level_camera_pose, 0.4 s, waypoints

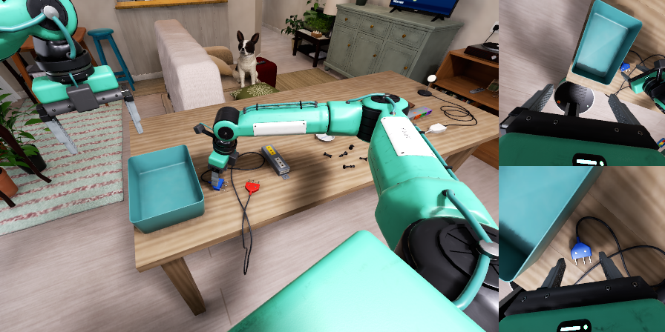R -98 527 507, -20 98 5, 31 1 95, 66. L -283 261 356, 0 100 0, 84 0 55, 110. Camera 583, 0 69 72, 100 0 0
R476632377480598505531501595066 L429565339500600500584500555110

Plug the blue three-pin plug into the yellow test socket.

R474642377480598505527501596066
